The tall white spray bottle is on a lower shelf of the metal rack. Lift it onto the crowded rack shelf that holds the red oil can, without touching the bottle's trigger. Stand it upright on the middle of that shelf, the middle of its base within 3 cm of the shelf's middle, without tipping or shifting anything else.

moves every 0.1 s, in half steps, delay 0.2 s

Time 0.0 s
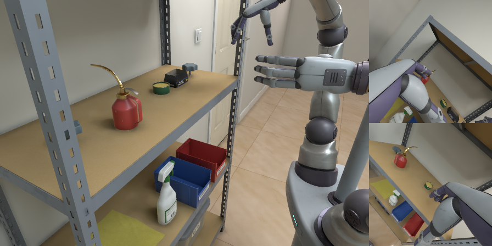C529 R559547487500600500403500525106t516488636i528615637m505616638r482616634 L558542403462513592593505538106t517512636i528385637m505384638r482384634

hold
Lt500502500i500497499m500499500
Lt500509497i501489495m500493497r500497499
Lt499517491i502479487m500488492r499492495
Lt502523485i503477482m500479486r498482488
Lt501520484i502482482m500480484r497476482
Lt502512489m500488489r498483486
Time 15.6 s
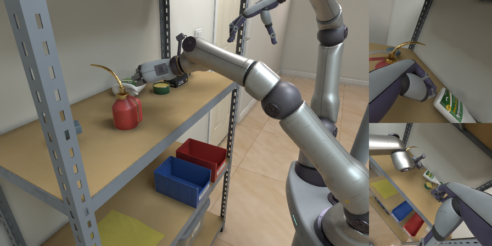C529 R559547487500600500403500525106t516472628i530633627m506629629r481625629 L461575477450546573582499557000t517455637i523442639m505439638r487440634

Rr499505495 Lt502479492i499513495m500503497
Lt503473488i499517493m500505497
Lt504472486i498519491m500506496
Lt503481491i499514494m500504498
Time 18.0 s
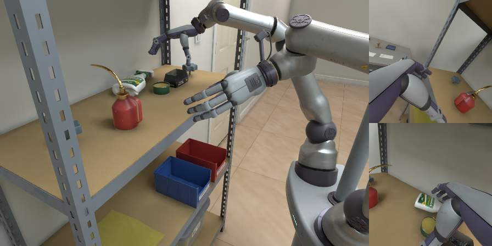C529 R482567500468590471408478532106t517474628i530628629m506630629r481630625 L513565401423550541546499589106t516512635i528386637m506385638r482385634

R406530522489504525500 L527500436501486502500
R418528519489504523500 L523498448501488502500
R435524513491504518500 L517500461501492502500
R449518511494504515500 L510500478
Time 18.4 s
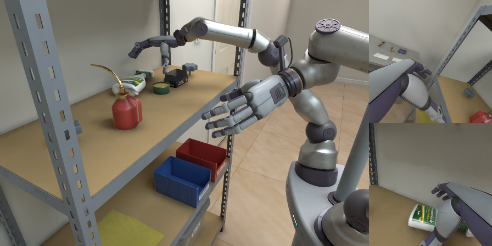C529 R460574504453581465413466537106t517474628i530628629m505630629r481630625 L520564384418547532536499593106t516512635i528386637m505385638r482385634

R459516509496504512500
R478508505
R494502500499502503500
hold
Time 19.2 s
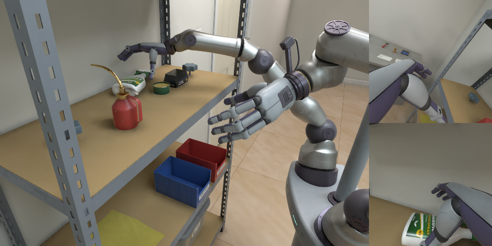C529 R449578506444574463419459542106t517474628i530628629m506630629r481630625 L521564380417546530533499594106t516512635i528386637m506385638r482385634

R480554504494500489500i500496503m500496503r500496503
R485550505495500491500t500502501
R489540504497500492500
R492530503498500494500t500500499i500498500m500499500
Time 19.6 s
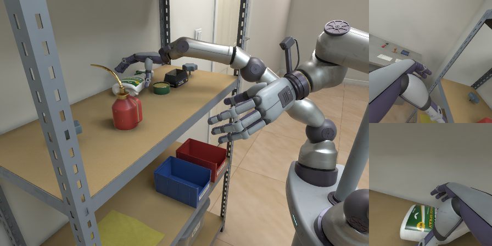C529 R445590507449576459416467542106t517479631i529623633m505624633r481624629 L521564380417546530533499594106t516512635i528386637m506385638r482385634

R496522499499500496500t500503500i500496501m500498500
Rt500499500i500499500m500499500
Rt500502501i500499500m500499500
Rt500506502i500497501m500498500
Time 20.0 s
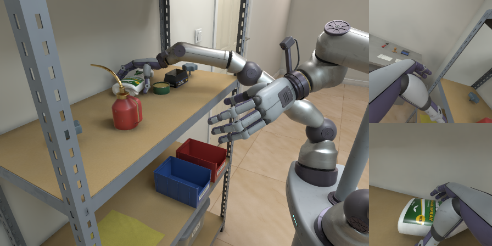C529 R443596507452577458415470543106t517481631i529620634m506622634r482624630 L521564380417546530533499594106t516512635i528386637m505385638r482385634

R500500500t500509503i500495502m500497501
Rt500498500i500502500m500500501r500497502
R502502499497500497500t500498501i500500501m500498502r501494503
R506504498496500495500t500499501i500499501m500498502
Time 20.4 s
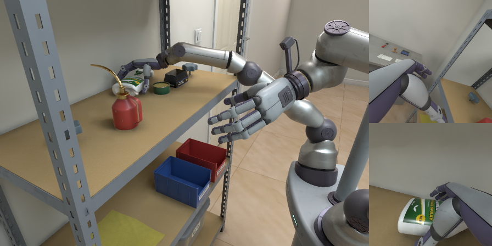C529 R443596507452577458415470543106t516487633i529617635m505620634r482624630 L521564380417546530533499594106t516512635i528386637m506385638r482385634

R506504498498500494500t500503502i500496502m500496502r501495503
R505502496498500494500t500504502i500497502m500496502r500499500
Rt500504502i500497502m500496502r500499500
Rt500504501i500497501m500501500
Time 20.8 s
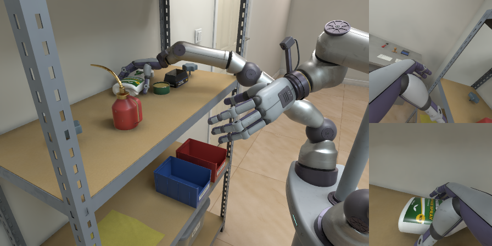C529 R444596507455578457414474543106t516485634i529616636m505617636r482620632 L521564380417546530533499594106t516512635i528386637m506385638r482385634

Rt500504502i500496501
Ri500495500
Ri499494500
Rt500504500i500495500
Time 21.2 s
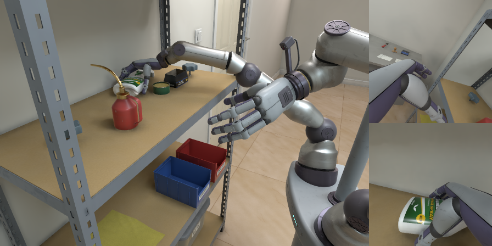C529 R445596506456578456413475543106t516490636i528612638m506617637r482620632 L521564380417546530533499594106t516512635i528386637m505385638r482385634

Rt500506500i500499500
hold
R503494497t500511503i499491502m500496501r500498501
R504488494t501525503i499482502m500491501r500496501
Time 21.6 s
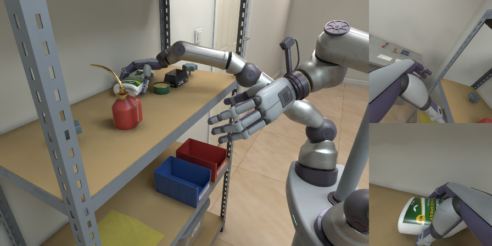C529 R445596506456578456413475543103t516494636i528608638m505618637r482620632 L521564380417546530533499594106t516512635i528386637m505385638r482385634

R504480488t502538501i498476501m500488501r500494502
R504476486t503537501i498476501r500493502
R503478491t503537500i498475501m500490501
Ri498475501r500493502
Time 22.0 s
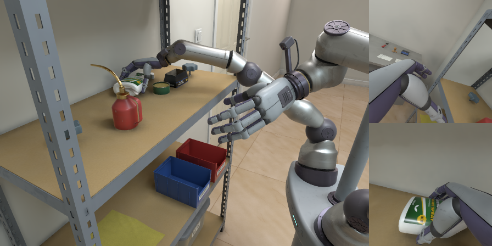C529 R445594504456578456413475543097t515497638i528607638m505614637r482619632 L521564380417546530533499594106t516512635i528386637m506385638r482385634

R503490501i498475501
hold
hold
R504492492511498501500
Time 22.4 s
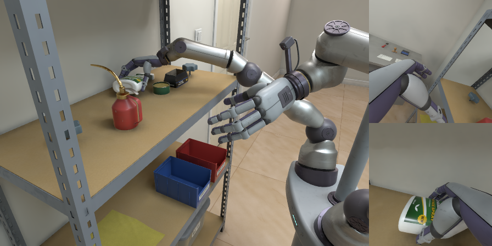C529 R445592504456578456413475543097t516496637i528606638m506613638r482618633 L521564380417546530533499594106t516512635i528386637m505385638r482385634

R508488487521498499500
R511484482527496499500
R511496482530496496500t501532492i498470494m500476498r501492502
R511494475530494496500t502536488i497466492m500474497r500495501
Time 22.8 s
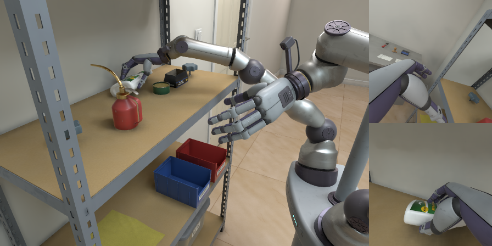C529 R447590502455582464413470540065t517517639i526592640m506606638r483614634 L521564380417546530533499594106t516512635i528386637m505385638r482385634

R510494473532494496500t502531489m500480497
R510498473532494496500t504526492i498475494m500488498
R511498471532494496500t504519495i498480496m500494500r500501499
R508500479530494496500t501503500i500498501m500497501
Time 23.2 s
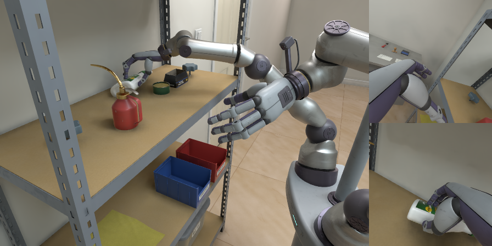C529 R449587499457589483412463528036t515530636i525576637m506586637r483608635 L521564380417546530533499594106t516512635i528386637m506385638r482385634

R510498480527494498500t500498502i500501502m500496500
R508500485525496498500t498486505i501509504m500500501
R505498490515498499500t498492504i500503503m500497501r500496500
Ri500501502m500497501
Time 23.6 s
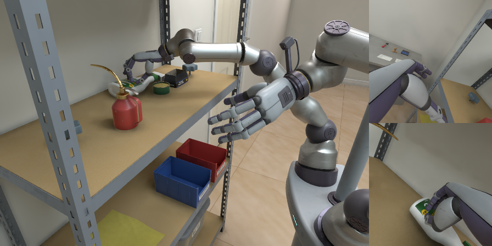C529 R451587495460591501410460516015t518541633i524565636m505581637r483609634 L521564380417546530533499594106t516512635i528386637m505385638r482385634

Rt500501500i500496500m500495500r500496500
R500500500500500500500t500503500i499494500m500495500r500496500
Rt500503500i499494500m500495500r500496500
Ri499495500m500495500r500496500
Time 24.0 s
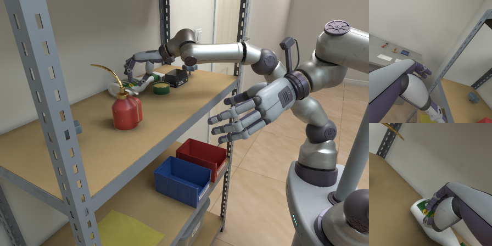C529 R452587494460591505410459514021t516534637i524566638m505577638r483605634 L521564380417546530533499594106t516512635i528386637m505385638r482385634

Rt500503500i499494500m500495500r500496500
Rt500503500i499494500m500495500r500496500
Rt500503500m500495500r500496500
Rt500503500m500495500r500496500
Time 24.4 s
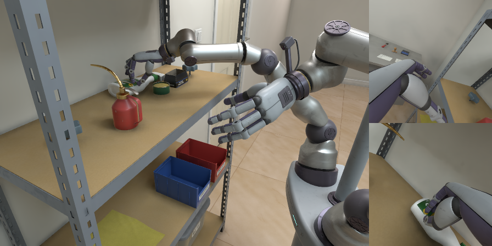C529 R452587494460591505410459514011t517538637i523559638m506571638r484600634 L521564380417546530533499594106t516512635i528386637m506385638r482385634

Rt500503500m500495500r500496500
Rt500503500m500495500r500496500
R500498500t500497500i501510500m500501500r502476500
R499492504494504500500t500491500i501515500m500508500r501484500
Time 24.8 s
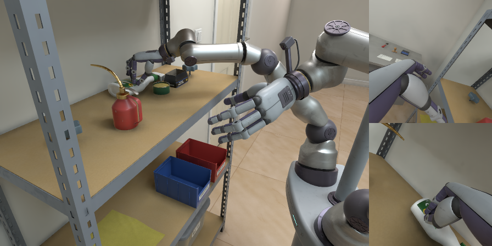C529 R452587494460591505410459514002t517541637i523556638m506564638r484595634 L521564380417546530533499594106t516512635i528386637m505385638r482385634

R498486507488506502500t500485500i502518500m500513500r501489499
R499486509484508503500t500483500i501515499m500514500r500504499
R498488513480510502500t500482500i502518500m500515500r499511500
R497490516476512504500t500482500i502518500m500517500r499514500
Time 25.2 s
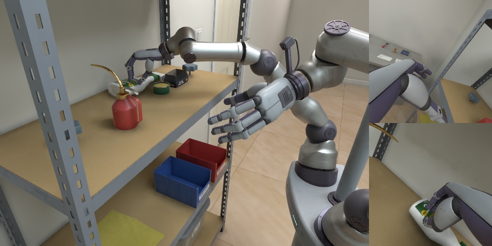C529 R451585495459591500411459519026t517530637i524573639m505573638r486578634 L521564380417546530533499594106t516512635i528386637m506385638r482385634

R497492516474512504500t500482500i502519500m500518500r499516500
R499492515474514504500t500482500i502517500m500519500r498517500
R497494516472514503500t500482500i502517500m500518500r498518500
R497494516472514503500t500483499i501513500m500518500r498518500
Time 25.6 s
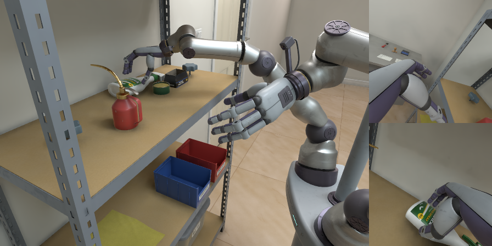C529 R451583497456589487414462534071t517508637i527596639m505595638r484595634 L521564380417546530533499594106t516512635i528386637m506385638r482385634

R497498516474514504500t500484495i502516495m500517496r498517496
R499498515474514504500t500483493i502515493m500515494r499512495
R499500515474512504500t500485492i502515491m500512493r499512493
R498500513476512504500m500509494r499509494
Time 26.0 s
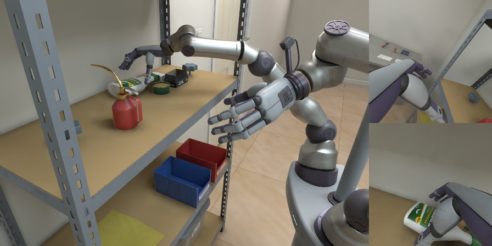C529 R450581500451583474420469551106t517486635i529616637m506618636r482618632 L521564380417546530533499594106t516512635i528386637m506385638r482385634

R498500513480510502500t497496497r499507496
R499502509484508501500t500499498
R498502507488506502500
R499500503494504502500
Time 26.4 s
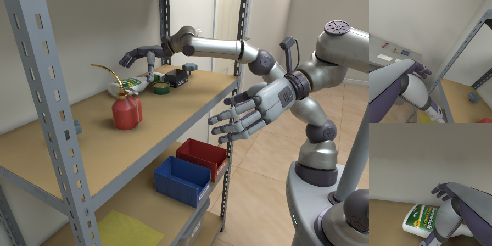C529 R449581503447577465425477562106t515474628i530628629m506629629r481629625 L521564380417546530533499594106t516512635i528386637m506385638r482385634

hold
R500500500500500500500
hold
R500500500
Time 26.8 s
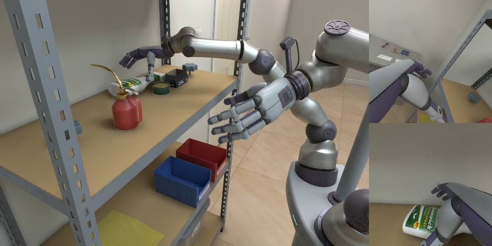C529 R449581503445575463427479565106t517474627i530628629m506629629r481630625 L521564380417546530533499594106t516512635i528386637m505385638r482385634

R498504501t500502502i500497502m500497502r500496503
R490518508497498497500t500504503i499495503m500496503r501495504
R484534514494498494500t500504503i499495503m500496503r501494504
R482546514494500494500t500503502i500497502m500496503
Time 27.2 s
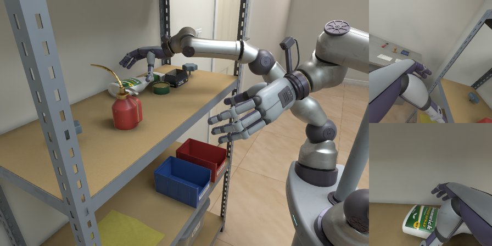C529 R449582504446575462427479565106t517475628i530627630m506628630r481628627 L521564380417546530533499594106t516512635i528386637m505385638r482385634

R484548514494500494500t500502501
R487546511494500494500t500502501
R490540509496500495500i500498501m500499500
R496526506497500497500t500508502i500494502m500497501
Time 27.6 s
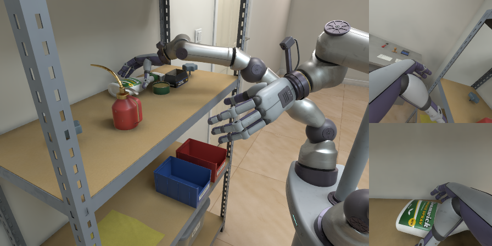C529 R445592506450576458425486565106t517479631i529623632m506623633r482623630 L521564380417546530533499594106t516512635i528386637m506385638r482385634

R496520501497500497500t500501500i500499500m500499500
Rt500498500i500502500m500501500
hold
hold
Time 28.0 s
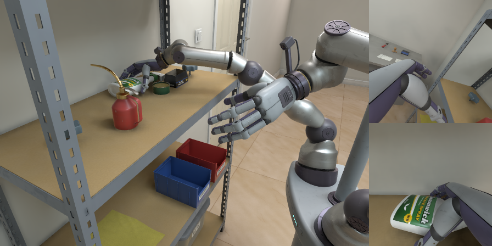C529 R444598507452576456425490565106t516483632i529620633m506622634r482623630 L521564380417546530533499594106t516512635i528386637m506385638r482385634

hold
Rt500504502i499495502m500497502r500496502
Rt500506504i499493504m500495503r501495503
Rt500506503m500495503r501495503
Rt500505502i499495502m500495502r500495502
Rt500505502i499495501m500495501r500495501
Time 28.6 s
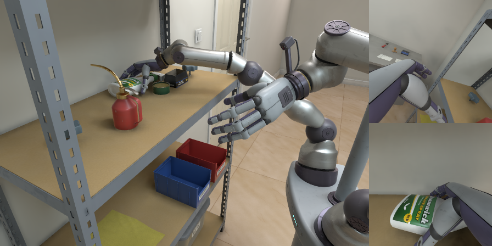C529 R444597507452576456425490565106t516483634i529618636m506620635r482620632 L521564380417546530533499594106t516512635i528386637m505385638r482385634

Rm500495501r500495501
Rt500503501i499494500r501494500
Rt500499499i500499500m500494500r500495500
Rr500495500
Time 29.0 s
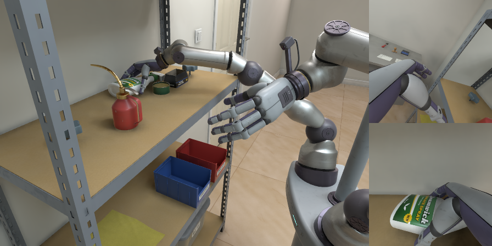C529 R444597507452576456425490565106t516489636i528612638m506614637r483614634 L521564380417546530533499594106t516512635i528386637m505385638r482385634

Ri500500501m500495500r500495500
Rt500512503i499492502m500498501r500495500
Rt501527504i499484502m500494500
Rt501539503i498477502m500489500
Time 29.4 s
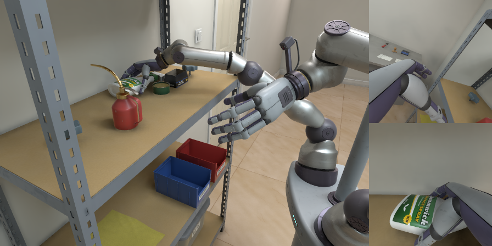C529 R444597507452576456425490565106t516488635i528612638m505610637r483607634 L521564380417546530533499594106t516512635i528386637m506385638r482385634

R500502500t501538501i498476502m500488500
R500498500503498501500t501537500i498475502m500487500r500499500
R501488497512492504500i498474502
R504476494521486508500i498474502m500486500
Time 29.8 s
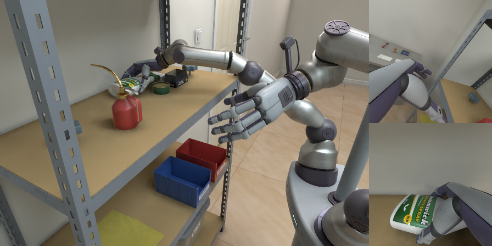C529 R444597507452576456425490565096t516497637i528609638m505609638r483604634 L521564380417546530533499594106t516512635i528386637m506385638r482385634

R508470493523486507500i498474502r500494501
R510470492521488506500
R510470492520488504500t504536501
R510474492518490503500
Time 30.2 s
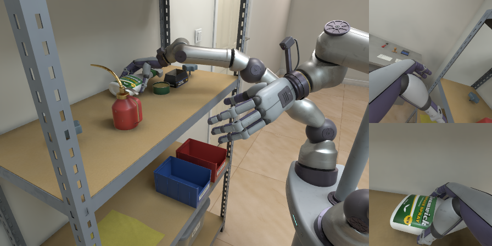C529 R445594506452580463420478556096t514496637i528609638m506608638r484603634 L521564380417546530533499594106t516512635i528386637m505385638r482385634

R505484496509494503500
hold
R503496501t504538501m500488500r500497500
hold
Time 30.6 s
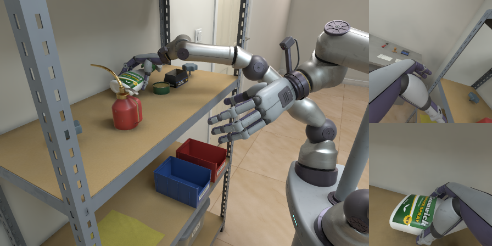C529 R446591505453582468417471548096t515495637i528608638m506608638r484602634 L521564380417546530533499594106t516512635i528386637m506385638r482385634

hold
R505492496509498497500
R510486491518494496500
R514482485522490497500
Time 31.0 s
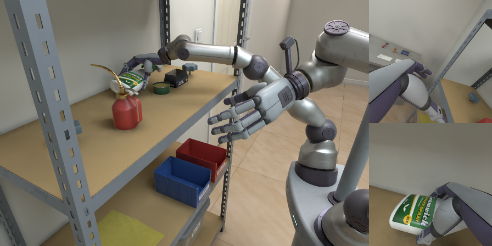C529 R446591505453582469417471548096t516496637i528608638m506608638r484602634 L521564380417546530533499594106t516512635i528386637m505385638r482385634

R515482482525490498500
R515480480528488497500
R517480480530488494500
R518480479530486496500
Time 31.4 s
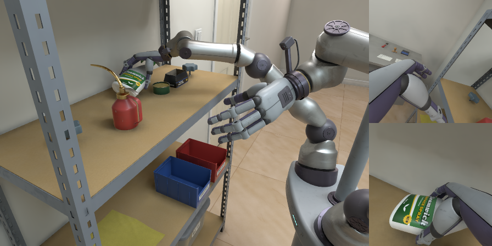C529 R449588502456588480414465536096t517496637i528608638m505608638r484602634 L521564380417546530533499594106t516512635i528386637m506385638r482385634

R518480479530486496500
R517480480530488496500
R516482478530488496500
R516484478530486494500t501538500r500498500
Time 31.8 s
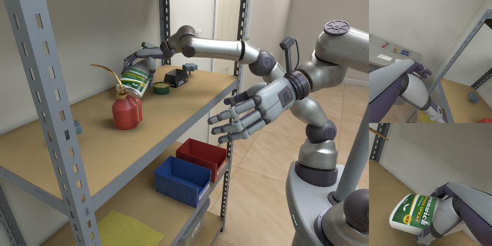C529 R453585499460592497410462519096t517496637i528608638m505608638r484602634 L521564380417546530533499594106t516512635i528386637m506385638r482385634

R514486479530486494500
R514486479530486496500
R514486479530486496500
R511486477530486496500
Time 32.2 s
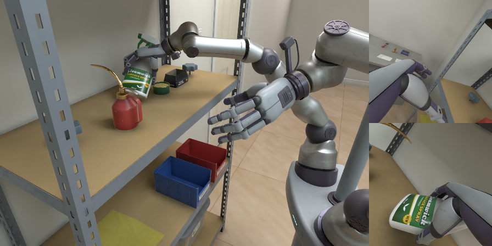C529 R456582495463592514407463501096t518496637i528608638m505608638r484602634 L521564380417546530533499594106t516512635i528386637m506385638r482385634

R509490476530488496500t500537500i498475501
R510492478530488496500
R508494479530486496500
R508494479530486496500
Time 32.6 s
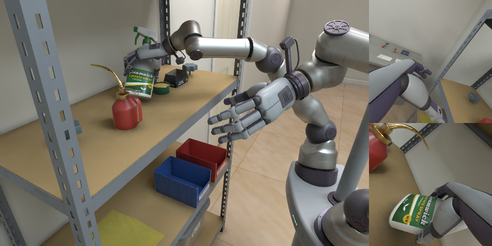C529 R458581491463587532407467483096t518496637i528608638m505607638r484602634 L521564380417546530533499594106t516512635i528386637m506385638r482385634

R505496477530486496500t499537500i499475502
R505498477530488496500
R503500478530488496500
R504502480530488494500
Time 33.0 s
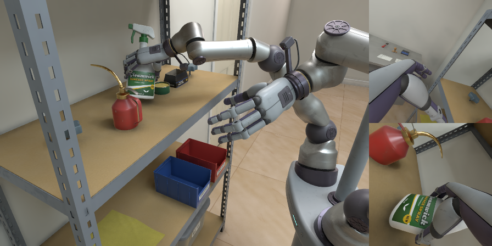C529 R459580487461579547409475466096t518496637i528608638m506608638r484602634 L521564380417546530533499594106t516512635i528386637m506385638r482385634

R502502480528488495500t498537500i499474502
R501502483524488496500
R501502485520490498500
R502502487516494499500
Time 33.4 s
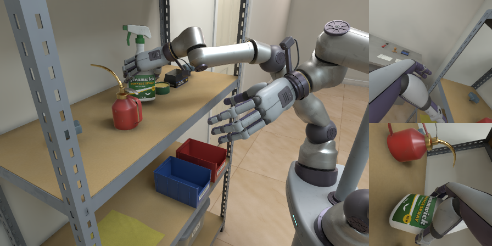C529 R459580483459568560412487454096t518496637i528609638m505608638r484602634 L521564380417546530533499594106t516512635i528386637m506385638r482385634

R503500489514494498500t497536500i499474502
Ri499474502
R501498497i499474502
Rt497536500i499474502
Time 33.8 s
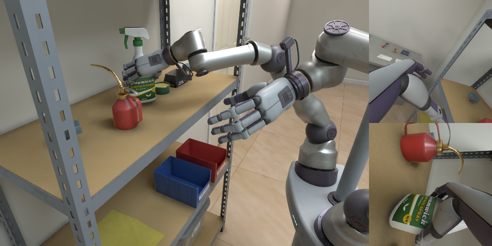C529 R459581481457562566415495448096t518496637i528609638m506608638r484602634 L521564380417546530533499594106t516512635i528386637m506385638r482385634

Ri499474502
Ri499474502
R499500503i499474502
R497506503i499474502
R499510503t497536500i499474502
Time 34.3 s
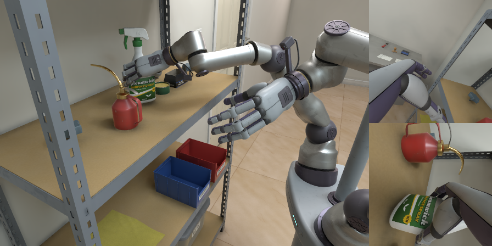C529 R459581481457562566415495448096t517496637i528609638m506608638r484602634 L521564380417546530533499594106t516512635i528386637m505385638r482385634

R500512500i499474502
R502508499i499474502r500497500
Ri499474502r500497500
R500506500499500498500i499474502r500497500
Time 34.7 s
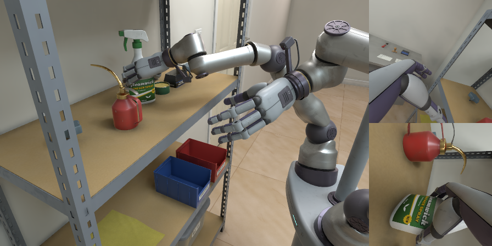C529 R458583481456562565415494448096t516496637i528608638m505608638r484602634 L521564380417546530533499594106t516512635i528386637m505385638r482385634

Rt501536501i499475502
R498508501t501527502i499481502m500491500r500498500
Rt500509501i500494501m500497500r500499500
R498506501t500499500i500501500m500501500r500501500
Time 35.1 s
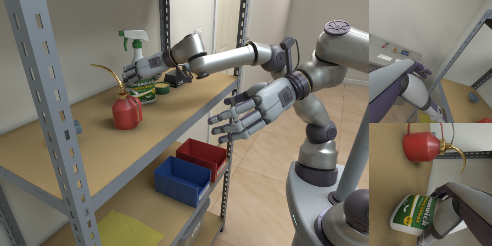C529 R459583481456562565415494448096t514496637i528608638m506608638r484602634 L521564380417546530533499594106t516512635i528386637m505385638r482385634

Ri500502500m500502500r500502500
R500504500t500500501i500502500m500502500r500503500
R499500498t500500501i500502500m500503500r500503500
R501498497t501497500m500506500r499507500
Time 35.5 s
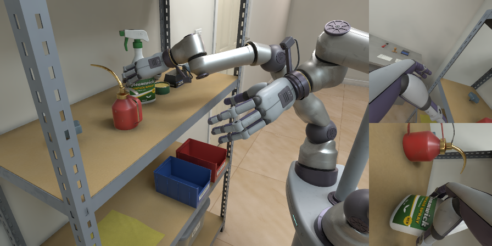C529 R458584482456562565415494448101t514492636i528610638m505609638r484603634 L521564380417546530533499594106t516512635i528386637m506385638r482385634

R508496487501500502500t502491496i501510496m500511496r499516497
R515494476t503484492i502514493m500514493r498519494
R521492468t505483490i502518490m500515491r498518491
R524492463t501488493i501512492m500512493r499510494
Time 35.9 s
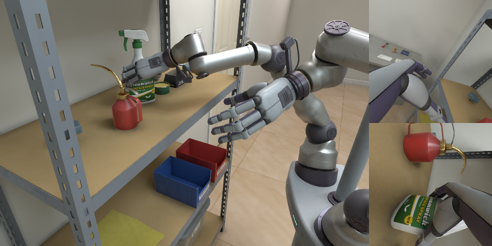C529 R459583480456562565415494448106t514486635i528614637m505616637r483612633 L521564380417546530533499594106t516512635i528386637m506385638r482385634

R530488458t503494497m500507495r499508494
R538484456t500498498i500502498
R552478460498502501500t498500499
R563478462496504499500t498500499
